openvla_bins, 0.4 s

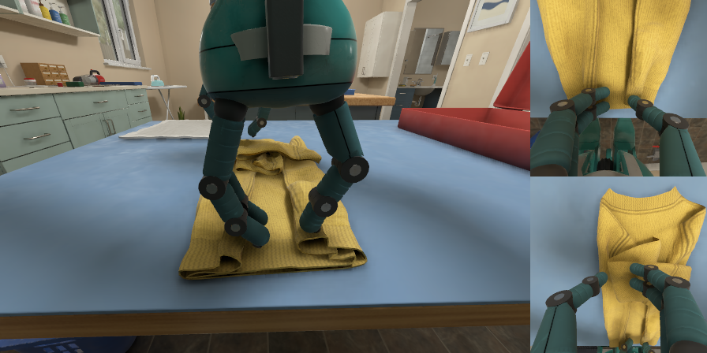R -45 -86 360, 1 91 41, 100 -4 9, 30, tips 0 -24 145, 12 23 147, -12 23 146. L 15 33 170, 7 91 40, 100 -7 0, 25, tips 0 22 146, 12 -20 146, -12 -20 146. Base. Head 0 24. Camera 131, 0 -91 -41

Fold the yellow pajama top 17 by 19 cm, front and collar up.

128 116 124 128 130 129 101 128 121 128 128 136 128 128 136 128 125 114 123 128 128 133 101 128 138 128 128 118 128 128 118 128 128 128 128 128 128
